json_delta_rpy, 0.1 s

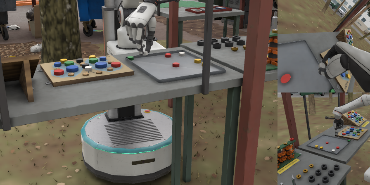R 656 -86 85, 1 1 -100, 62 -79 0, 11, tips 21 42 177, 22 88 178, 10 62 91, -14 58 81, -31 58 73. Camera 2175 -516 483, -90 24 -35, 26 97 -1

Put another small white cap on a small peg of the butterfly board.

{"arm": {"position": {"x": -9.4, "y": -18.1, "z": 0.3}, "rotation": {"roll": 0.0, "pitch": 0.0, "yaw": -2.2}, "grip": 0.00}}
